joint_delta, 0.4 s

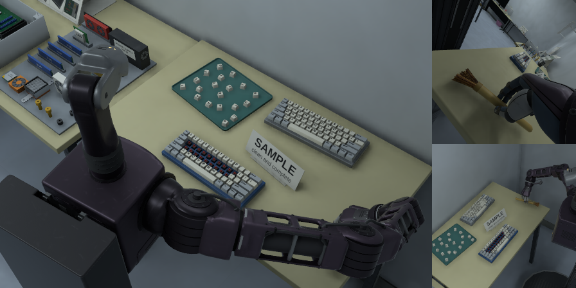R joints 66 65 -98 60 140 -73 -118, 414 -375 31, 0 8 -100, -6 99 8, 10, tips 13 28 104, 20 50 105, 6 50 104, -9 36 47, -18 35 43. Torso joints 690. Base. Camera -360 -508 1260, 54 36 -76, 53 -85 -2

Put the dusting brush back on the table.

R474480506471506508478490t502523491i497488495m498489495r500500500l501499501 B500500500
